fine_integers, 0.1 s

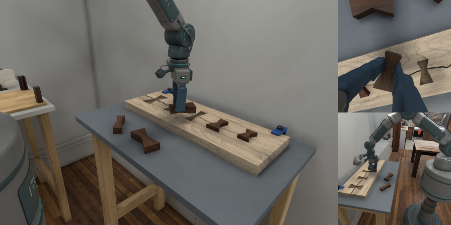R 635 200 83, 1 -1 -100, 29 96 -1, 23. Base. Camera 248 -459 405, 43 80 -41, 89 -46 2
63454,19993,8288,4660,30989,-139,2345,0,0,0

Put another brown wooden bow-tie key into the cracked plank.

65089,25322,8422,373,31316,16,44,6,6,1
